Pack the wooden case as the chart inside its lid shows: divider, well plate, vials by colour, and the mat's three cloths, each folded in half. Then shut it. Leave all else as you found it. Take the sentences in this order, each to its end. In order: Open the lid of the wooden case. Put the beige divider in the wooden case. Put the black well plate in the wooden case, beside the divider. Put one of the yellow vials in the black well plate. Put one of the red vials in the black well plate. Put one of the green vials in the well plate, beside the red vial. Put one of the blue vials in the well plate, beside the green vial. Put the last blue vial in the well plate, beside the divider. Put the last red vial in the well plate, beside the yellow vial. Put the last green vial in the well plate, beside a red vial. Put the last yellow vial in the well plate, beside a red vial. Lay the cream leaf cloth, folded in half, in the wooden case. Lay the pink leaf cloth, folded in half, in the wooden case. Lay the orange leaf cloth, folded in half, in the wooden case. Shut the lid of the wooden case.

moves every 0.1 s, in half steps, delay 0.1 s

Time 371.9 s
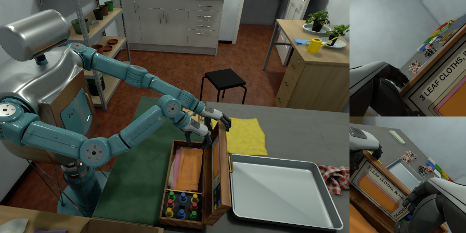C541 R528664400501600500599499488034t515523624i521571626m504572625e443640370 L559683441540591490411541521058t515489624i521416626m504417625e458640489

L476496503500500498500
L476496503500500498500i500503500
L476496505500500496500
L476498505i500504500
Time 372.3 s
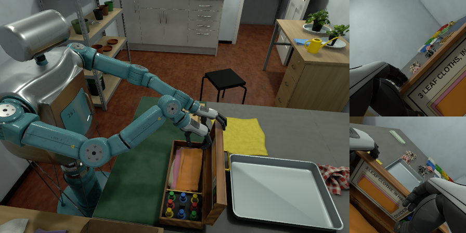C541 R528664400501600500599499488034t515523624i521571626m504572625e443641370 L554682441542590490412543520059t515490624i521414625m504417625e458644498

L476498505498500496500i500504500
L476496503497502494500i500504500
L476498503499502494500i500504500
L478498502499500494500
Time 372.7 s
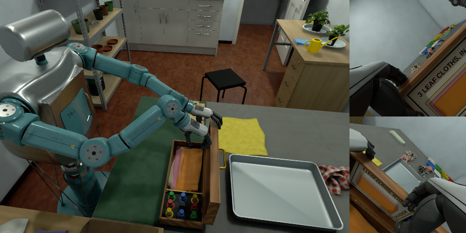C541 R528664400501600500599499488034t515523624i521571626m504572625e443641370 L549681442546588489414547520058t515490624i521416625m504417625e457648505

L478498502497500492500
L476498503497500492500
L476500505499500492500
L476498505499500492500e492510521
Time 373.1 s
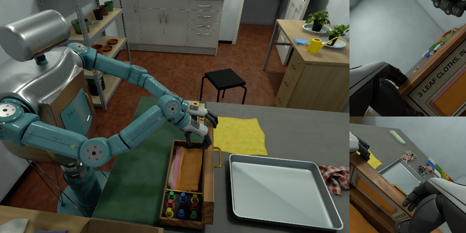C541 R528664400501600500599499488034t515523624i521571626m504572625e443641370 L545681442550586488417552519058t515490624i521418625m504417625e454651510

L476500503499500494500
L478500502499500494500
L478502502497500494500i500500499
L476502503497500494500
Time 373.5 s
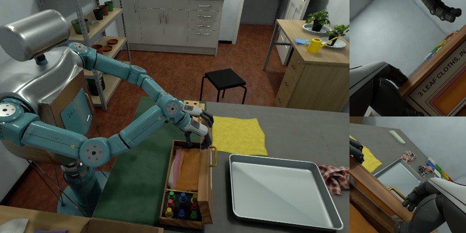C541 R528664400501600500599499488034t515523624i521571626m504572625e443640370 L540681443554583487419556519057t515490624i521418625m504417625e452654514

L476502503499500494500
L476504503499500492500
L478504502i500500501
L478506502497500494500i500499501
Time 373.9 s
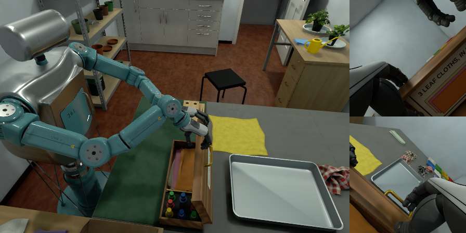C541 R528664400501600500599499488034t515523624i521571626m504572625e443640370 L535681444558580486422560518058t515490624i521418625m504417625e450658517

L478506502497500494500
L476508505499500494500
L478508504499500494500
L480510502499500494500e491508511
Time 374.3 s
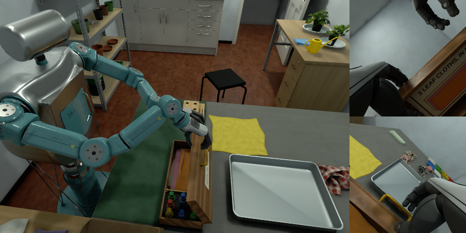C541 R528664400501600500599499488034t515523624i521571626m504572625e443640370 L530682444562577485425563517058t515490624i521417625m504417625e447661520

L484508502
L490506501500500498500
L494504501
hold
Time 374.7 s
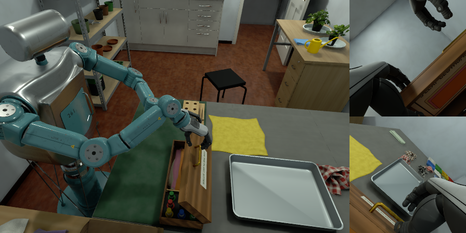C541 R528664400501600500599499488034t515523624i521571626m504572625e443641370 L527684445564576485426565517058t515490624i521417625m504417625e445663522

hold
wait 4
L502498502t500498501
hold
hold
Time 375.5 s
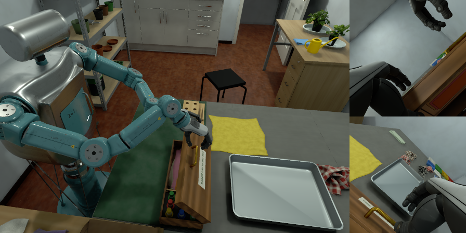C541 R528664400501600500599499488034t515523624i521571626m504572625e443640370 L527684445564576485426565517059t515491625i521417625m504417625e445663522

L500500500t499498500
R500502500t500503500i500497500m500497500
R502514500t500505499i500496499m500498499
R506528499t500502500i500498500m500498500
R506538499m500499500
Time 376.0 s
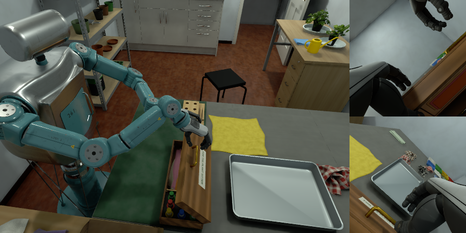C541 R528665400501600500599499488029t515525624i521568626m504570625e443641370 L527684445564576485426565517058t515490625i521417625m504417625e445663522

R506544499
R504544500m500499500 Lt499498499
R502540500
R502534500
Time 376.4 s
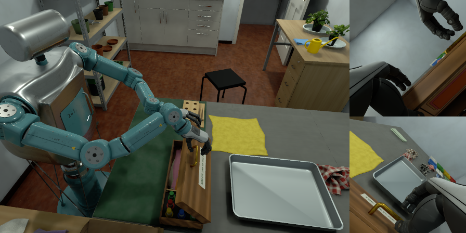C541 R529674400500600500599499488029t515525624i521568626m504569625e442644370 L527684445564576485426565517058t515489625i521417625m504417625e445663522

R502526498 Lt500499500
R500518500
R500512500
R500506500 Lt500499500
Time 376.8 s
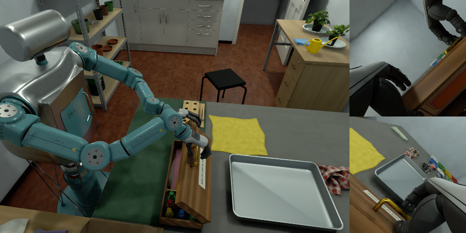C541 R530680400500600500599500488028t515525624i521568626m504568625e441647371 L527684445564576485426565517057t515489624i521417625m504417625e445663522

Lt500500501
hold
hold
Rt500503500i500496500m500497500 Lt500499500
Rt500505500i500494500m500495500
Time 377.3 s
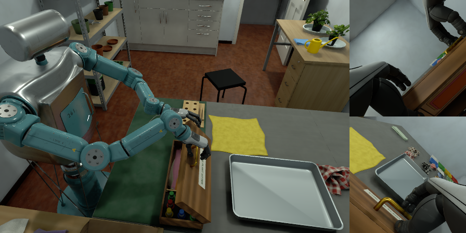C541 R530681400501600500599499488028t515526624i521568626m504568625e441647371 L527684445564576485426565517059t515490625i521417625m504417625e445663522

Ri500493500m500495500 Lt500498499
Rt500504500i500493499m500495500
Rt500504500i500493499m500495500
Rt500504500i500494500m500495500
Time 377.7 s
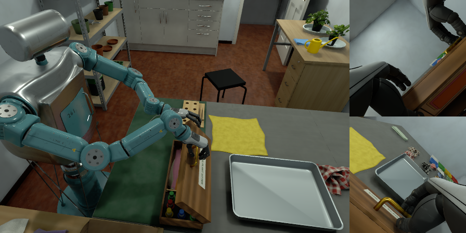C541 R530681400501600500599499488015t515531624i521560625m504562625e441647371 L527684445564576485426565517058t515489624i521417625m504417625e445663522

Rt500504500i500496500m500495500
Rt500504500i500495500m500495500
Rt500504500i500495500m500495500
Rt500501500i500499500m500495500
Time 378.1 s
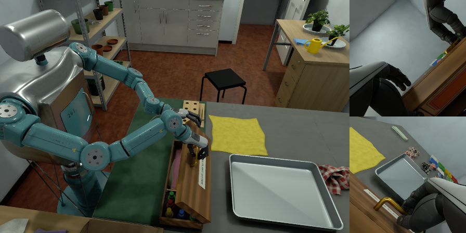C541 R530681400501600500599499488005t515535625i521555626m504556625e441647371 L527684445564576485426565517058t515489624i521417625m504417625e445663522

Rt500504498i499496498m500499499
Rt501514495i499491496m500497498 Lt500499500
Rt502522492i499486494m501495497
Rt502523491i499485493m501493496
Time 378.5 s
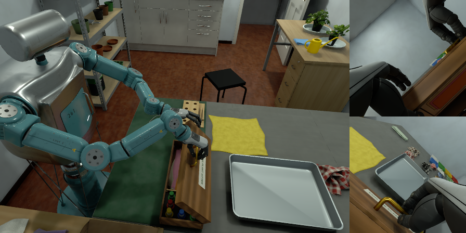C541 R530681400500600500599500488001t515537624i521553625m504554625e441648371 L527684445564576485426565517058t515490624i521417625m504417625e445663522

Ri498484493 Lt500500501
Rt502520492
hold
R500494498500500500500
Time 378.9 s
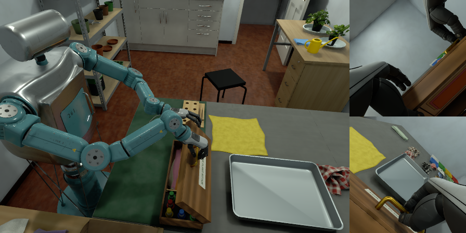C541 R530682400500600500599500488000t514540623i517553625m505553624e441648371 L528684445564576485426565517058t515490625i521417625m504417625e445663522

R500494498
Lt500500499
hold
Ri503483492
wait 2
L496500500t500505500i500495500m500495500
R500492498 L494498501t500509500i500491500m500491500
L492496501
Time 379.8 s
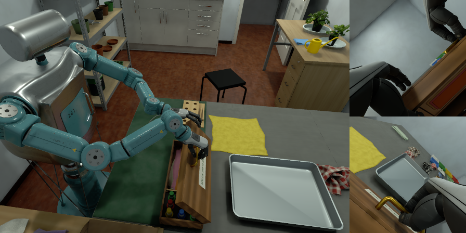C541 R530682400500600500599500488000t514540623i517552625m505552624e441648371 L527684445564576485426565517060t515490624i521416626m504416625e445663522

L488492501
L482484502
L478478502
L472470503
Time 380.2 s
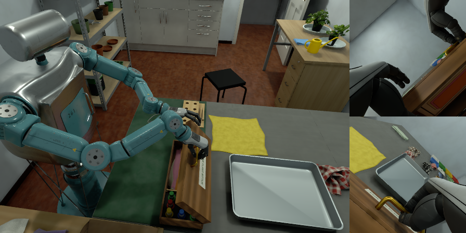C541 R530682400500600500599500488000t514540623i517552625m505552624e441647371 L525682445564576485426565517075t515498624i521408626m504408625e445663523

L468464504
R494494499t502519492m500495498 L463460508500500504500
R488496499500500498500 L459458513501500508500
R482498500499500494500 L456458519503498512500e507476523
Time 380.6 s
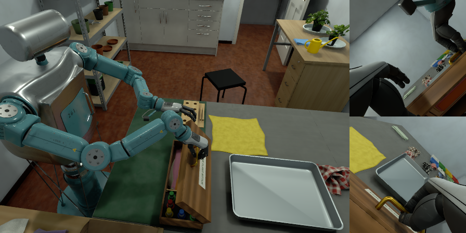C541 R530682400500600500599500488000t514540623i517552625m505552624e441648371 L519675446563576485426565517076t515498624i521408626m504408625e444661527

R478500501499500492500 L453462526506496515500e508472521
R474504501499500492500t502519492i502482492 L451468530506494517500e504476522
R472506501499500492500 L449474532504494520500e502480520
R468508504499500492500t501519492i501484493 L450482534504496520500
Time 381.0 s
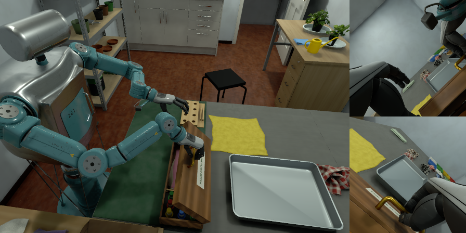C541 R526683401505600500599495488000t515540623i519552625m504552624e438653367 L509667452555583488419556517076t515498624i521408626m504408625e445656532

R468508506499500492500i497487494e479524474 L450486536504496520500
R468510506499500492500 L452492538504494520500
R468512504499500490500i499484493 L452496538504494520500
R470514503499500490500 L454502535502494518500
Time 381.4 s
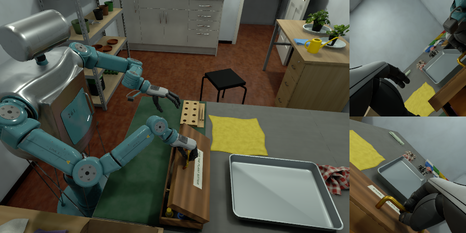C541 R520686401511599499599489488000t515541623i520553625m504552625e433659362 L498665459543590492411544515076t515498624i521408626m504408625e444653537

R470514503499500492500t501517493i501482492 L455504533502496516500
R472516501499500492500i503481491 L459506531504496514500
R472518501499500490500 L465508526504496514500
R474518503497500490500i500484493 L472508519501496510500
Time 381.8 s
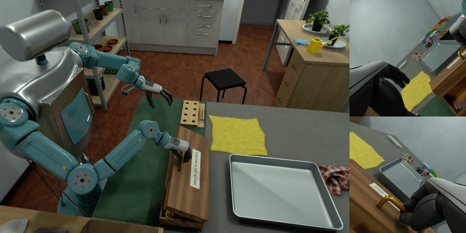C541 R515690402518598498598482488000t514541623i520552625m504552624e428664359 L488666466533594495406533513076t515498624i521408626m504408625e442653541

R476518503497500492500 L481506514501498506500
R478518502499500492500 L489504509
R480520502499500494500
R482518502499500494500
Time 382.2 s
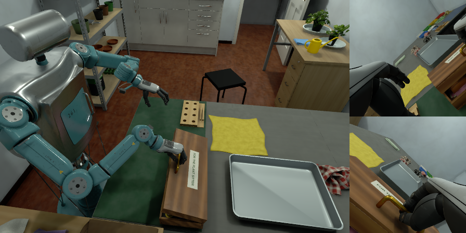C541 R510694402525597497596475488000t515541623i520552625m504551624e423669357 L484667470528596496405528512076t515498624i521408626m504408625e440653544

R484514504499498494500 L500498500
R486512504500498496500
R488512501500500496500
R490508501
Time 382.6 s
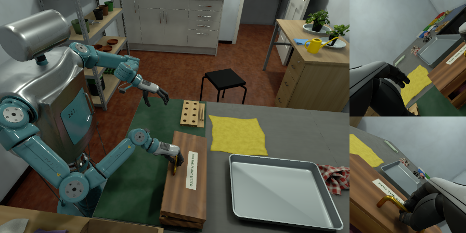C541 R508698403528596497595471488000t515541623i520552625m504551624e419672356 L484667470528596496405528512076t515498624i521408626m504408625e440653544

R492506503498500498500
R494502503
hold
hold
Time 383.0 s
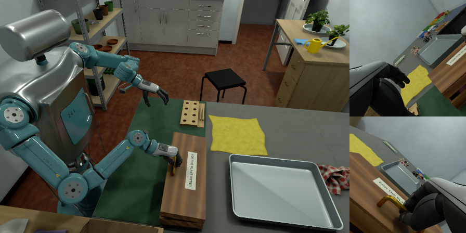C541 R507700403530595496594469488000t514541623i520552625m504551624e418673356 L484667470528596496405528512076t515498624i521408626m504408625e440653544

hold
hold
hold
L496500500
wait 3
R496500500
R496502500
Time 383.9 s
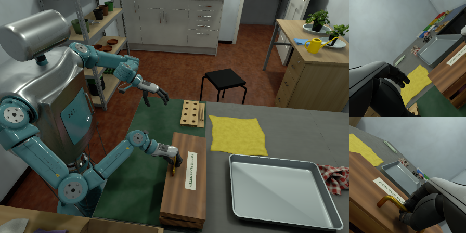C541 R507700403530595496594469488000t514542623i520552625m504551624e418673356 L484667470528596496405528512076t515498624i521408626m504408625e440653544

R494506501500498498500
R494508501
R494508501500500498500
R494508501t502517493i499484492
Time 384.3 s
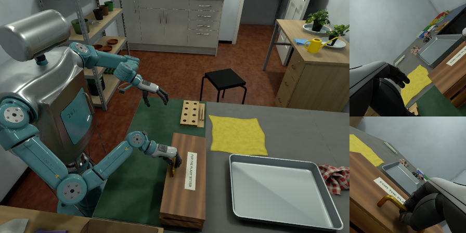C541 R506701403531595496594468488000t514541623i520552625m504551624e417674355 L483667470528596496405528512076t515498624i521408626m504408625e440653544

R494508503500500498500
R494506503
R494504503i497487495
R494504503500500498500e499498494
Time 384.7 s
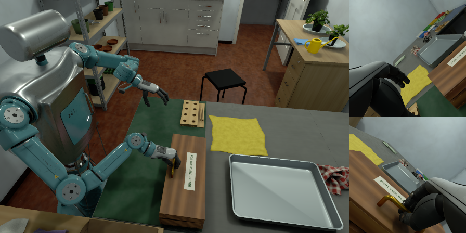C541 R506703403533594496594467488000t515542623i523550624m504550623e415675356 L483667470528596496405528512076t515498624i521408626m504408625e440653544

R494504503e499498494
R496502500t503517493i499482491m500497499e498500496 Le502492502
R496502500
R496502500t501517493i499483492m500496498
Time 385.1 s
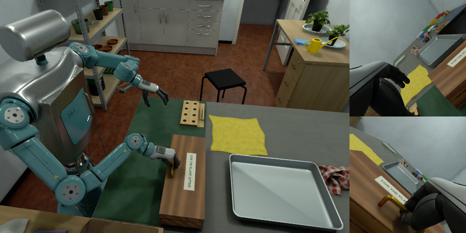C541 R505704403534594496593466488000t514542623i520551625m504550624e415675355 L483667470528596496405528512076t515498624i521408626m504408625e440652544

R496502502500498498500i497486494m500496498
R496500502
R496500502i498484493
Ri501481491
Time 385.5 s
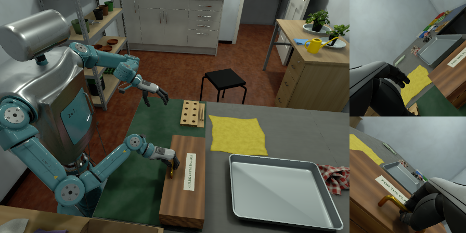C541 R505705403534594496593465488000t513542623i518552625m504549624e414675355 L483667470528596496405528512076t515498624i521408626m504408625e440652544

hold
Ri498484493
hold
R498500500
hold
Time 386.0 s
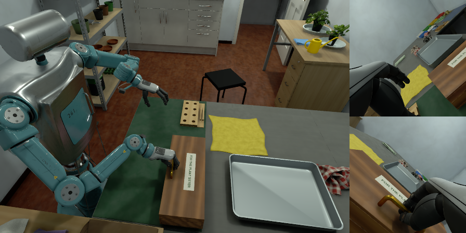C541 R505705403534594496593465488000t514542623i522551625m504549624e414675355 L483667470528596496405528512076t515498624i521408626m504408625e440652544

hold
hold
R500500500500500500500
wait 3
Rt502512496i498489495
Rt500504499i499497499m500499500
Rt500499500i500501500m500501500
Rt500499500i501501500m500502500
Rt500498500i501501500m500502500
Rt500498500i500502500m500503500
Rt500493500i500509500m500509500
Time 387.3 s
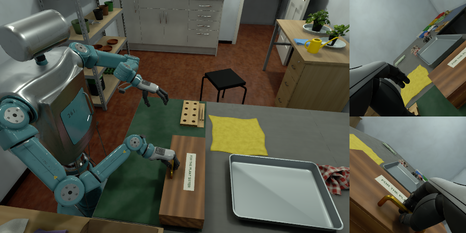C541 R505705403534594496593465488000t514540623i522553626m504551624e414675355 L483667470528596496405528512076t515498624i521408626m504408625e440652544

Rt501487501i499515500m500514501
Rt501482501i499518500m500516501
Rt501480501i499518500m500518502
Rt500476500i500517500m500519501
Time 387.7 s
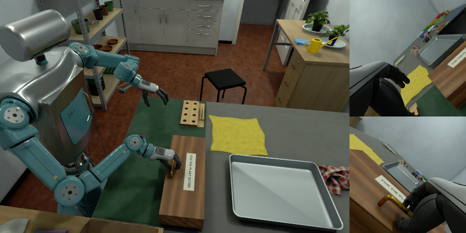C541 R505705403535594496593465488022t515529624i521567626m504564624e414675355 L483667470528596496405528512076t515498624i521408626m504408625e440652544

Rt500470499i500517500m500520500
Rt500467498i500514500m500516500
Rt501468497
Rt500485498
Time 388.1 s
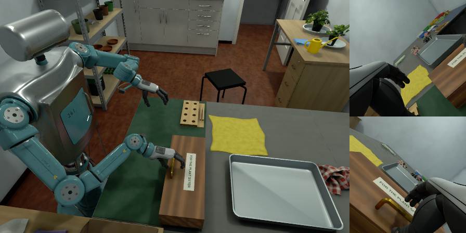C541 R505704403534594496593465488069t515504624i521588626m504588625e414675355 L483667470528596496405528512076t515498624i521408626m504408625e440652544

Rt500506501
Rt499513502
Rt500511502
hold
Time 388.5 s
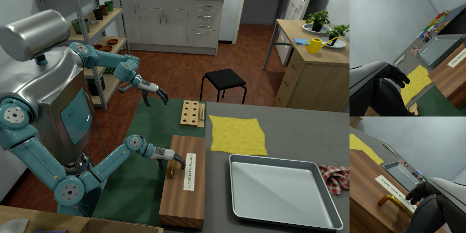C541 R505705403534594496593465488081t515495624i521592626m504592626e414675355 L483667470528596496405528512076t515498624i521408626m504408625e440652544

hold
Rt500501500
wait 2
R498496502
R496494502
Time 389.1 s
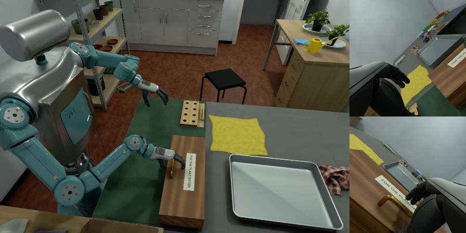C541 R505705403534594496593465488075t516501625i521592626m504592626e414675355 L483667470528596496405528512076t515498624i521408626m504408625e440652544

R498494502
R498496500
R496492500
R494488501
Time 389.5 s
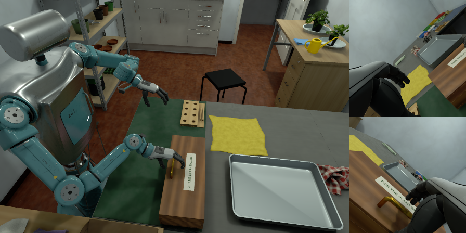C541 R504704403534594496593465488075t516501625i521592626m504592626e414675355 L483667470528596496405528512076t515498624i521408626m504408625e440652544

R494482501
R492476501
R490468501
R486462500
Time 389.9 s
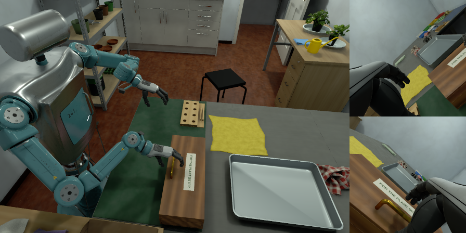C541 R503700404534594496593465488076t516501625i521592626m504592626e414675354 L483667470528596496405528512076t515498624i521408626m504408625e440652544

R482456498498500502500
R477450495498500504500
R471448493e508484481
R467446490500500502500
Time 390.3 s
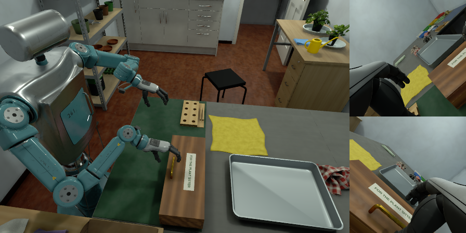C541 R499691403533594496593466488076t516501625i521592626m504592626e415673352 L483667470528596496405528512076t515498624i521408626m504408625e440652544

R462448484500500504500
R458448483501500506500
R455452479501500506500
R453454477501500506500
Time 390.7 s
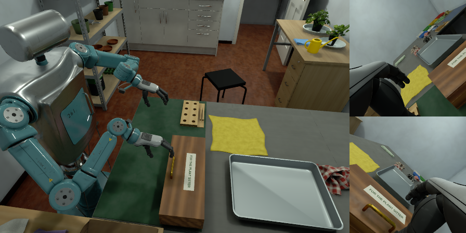C541 R491680400531595496594469488076t516501625i521592626m504592626e415670348 L483667470528596496405528512076t515498624i521408626m504408625e440652544

R453460475
R455464475498500504500
R461470476
R465476480
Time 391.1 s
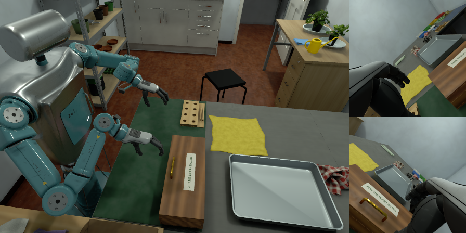C541 R481671395529596496595471488076t516501625i521592626m504592626e414668343 L483667470528596496405528512076t515498624i521408626m504408625e440652544

R472484483500500502500
R478490486
R489496491
R498498496
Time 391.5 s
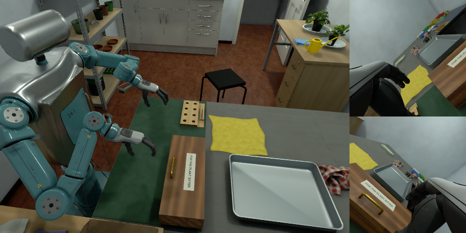C541 R474667391528596497595472489076t516501625i521592626m504592626e412667339 L483667470528596496405528512076t515498624i521408626m504408625e440652544

hold
hold
hold
hold
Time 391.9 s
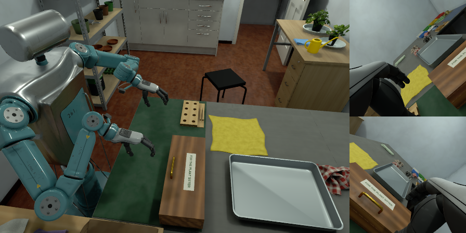C541 R474667391527596496595472489076t516501625i521592626m504592626e411667339 L483667470528596496405528512076t515498624i521408626m504408625e440652544

hold
hold
hold
hold
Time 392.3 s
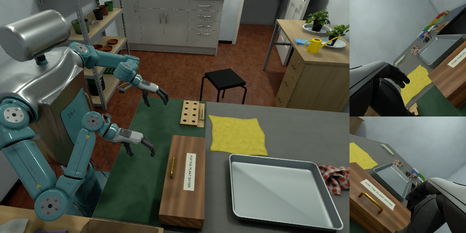C541 R474667391527596496595472489076t516501625i521592626m504592626e412667339 L483667470528596496405528512076t515498624i521408626m504408625e440652544

hold
hold
hold
hold
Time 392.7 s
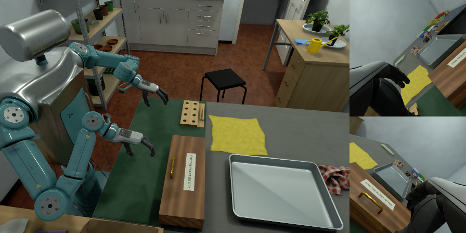C541 R474667391527596496595472489076t516501625i521592626m504592626e412667339 L483667470528596496405528512076t515498624i521408626m504408625e440652544

done
